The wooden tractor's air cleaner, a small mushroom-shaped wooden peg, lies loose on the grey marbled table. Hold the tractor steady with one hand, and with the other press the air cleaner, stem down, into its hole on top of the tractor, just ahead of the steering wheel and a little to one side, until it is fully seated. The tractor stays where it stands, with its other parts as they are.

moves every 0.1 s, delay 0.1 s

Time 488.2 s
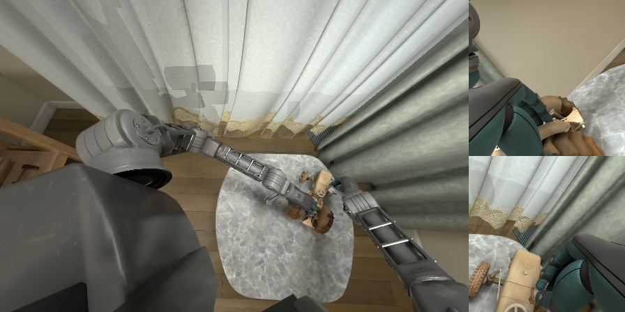C568 R607674278495600500566504575000t517539623i523554624m506554624r490543556e570562198 L573679255533593483418538543044t515485624i521427626m504424625r488426622e457636318

R488526489500500497500
R489526488502500499500
R490526488503500501500
R491526488502500504500
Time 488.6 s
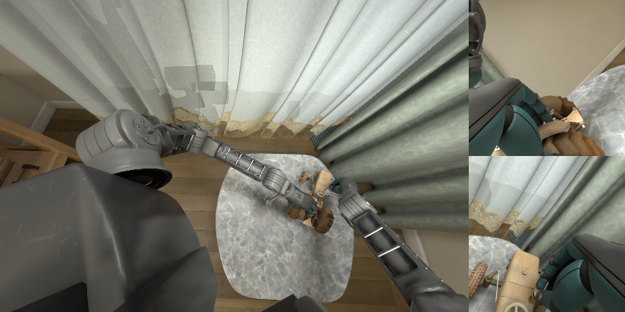C568 R607674277500600504566497575000t517539623i523554625m507555625r490543556e572565193 L573679255533593482418538543044t516485624i521427626m504424625r488426622e457636318

R492526490499500505500
R492525492495500504500
R491525492494500502500
R491526492
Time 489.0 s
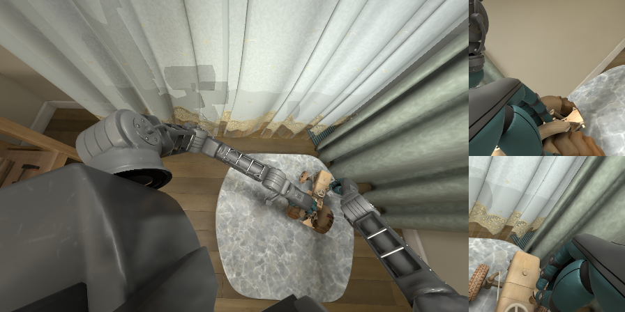C568 R607674277496600505566499575000t518539623i523554624m507555625r490543556e572564193 L573679255533593482418538543044t515485624i521427626m504424625r488426622e457636318

R490526490
hold
hold
R490527490
hold
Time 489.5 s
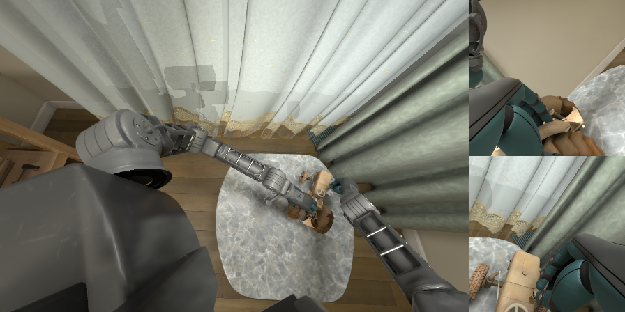C568 R607674277496600504566500575000t518539623i523554624m507555624r490543556e571563194 L573679255533593483418538543044t515485624i521427626m504424625r488426622e457636318

hold
hold
Lt501479496
R490526490
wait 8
R491523491t500518493i498490497m499491496
R492519492t499514495i498492498m499493497
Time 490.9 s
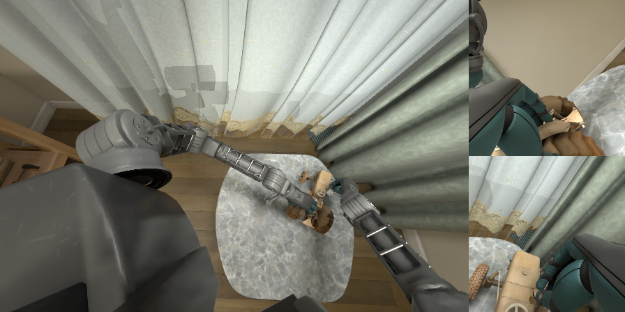C568 R607674278496600504566500575000t518539623i523554624m507555625r490543556e571564194 L573679255533593483418538543044t515485624i521427626m504424625r488425622e457636318

R494514494t499511496i499493498m499494497
R495510495497500501500t499509497i499495498m500495498
R496508496t499508497m500496498
R497506498t499507498i499496499m500497499
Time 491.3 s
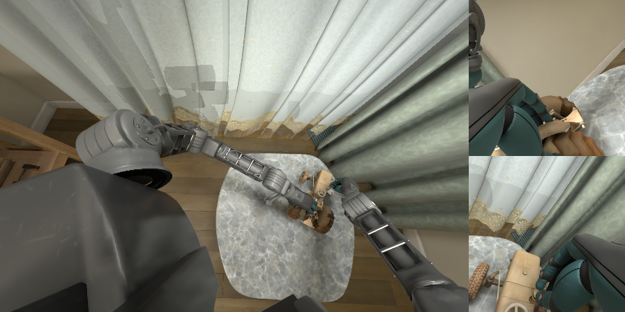C568 R607674277495600502566501575000t517539623i524554625m506554625r490543556e571562197 L573679255533593482418538543044t516485624i521427626m504424625r488425622e457635318

R498504498t499506498
R498504499t499505499m500498499
R498503499
hold
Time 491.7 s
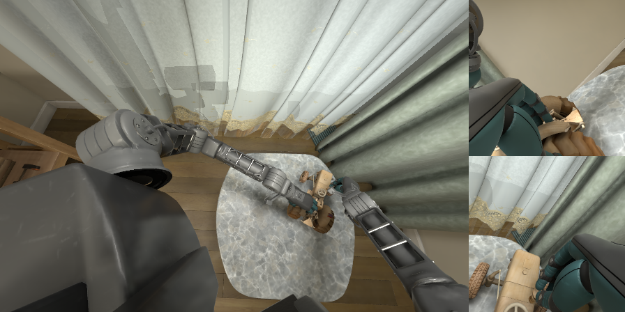C568 R607673277495600502566502575000t517539623i524554625m506554625r490543556e570561198 L573679255533593482418538543044t515484624i521427626m504424625r488425622e458635318

Rt499504498i499497498
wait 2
Ri499496499
hold
R498499499t499501500i499499500m500501500r500500501e503503494 Lt500490499i499506499m500502500r500503499
R498493499t499490501i501510501m500511501r500499504e505501489 Lt501500500i500501500m500501500r500500501
R499485498t499477502i501517501m500518501r500500507e506496484 Lt500502500i500498500m500498500r500498500
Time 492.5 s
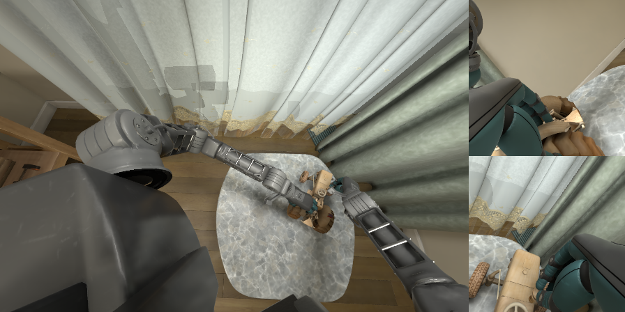C568 R607673277495600501566502575000t516541623i524555625m506554625r490543556e571561197 L573679255533593482418538543045t515484624i521427626m504423625r488425622e458635318

R501476497t499475501i500521500m500523500r500498509e508494479 Lt500504500i500496500m500496500r500496500
R502473492502499498500i499517500e510494467 L498498501t500510500i500487500m500490500r500491499
R502472484504498495500e512498457 L496490502t500514500i500479499m500481499r500482499
R503476477505497493500t500497500i500504500e511506445 L492480503i500484499m500487500r500486500
